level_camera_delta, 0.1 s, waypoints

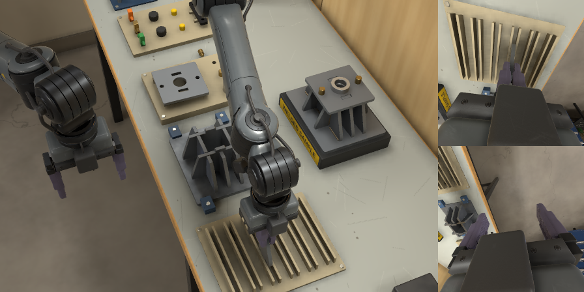R -225 824 593, 0 100 0, -93 0 -37, 94. L 84 987 574, 0 100 0, -93 0 -37, 7. Base. Camera 1070, 0 78 63, 100 1 0

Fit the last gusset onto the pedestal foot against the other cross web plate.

R500500500 L491430522500500499493 B500500500
